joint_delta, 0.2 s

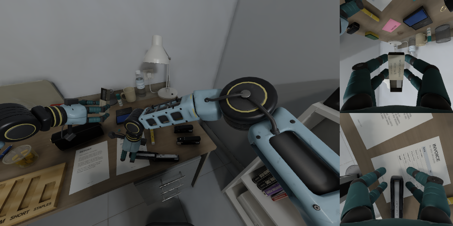R joints 108 -12 -120 79 122 -44 75, 404 185 55, 0 34 -94, 100 1 0, 41, tips 18 -29 131, 19 29 131, -19 29 131, -19 -28 131. L joints 93 99 -86 136 77 -36 -71, 489 273 244, 79 -37 -49, 43 90 1, 29, tips 19 22 131, 19 -23 131, -19 -22 131, -19 22 131. Torso joints 585. Base. Head 0 42. Camera 136 3 542, 74 0 -67, 0 -100 0

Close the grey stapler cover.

R484496499494482506507500t500500500i500500499m500500500r500500500 L500501500500502501498485t500494498i499509498m499508498r499491498 B500500500 E500500
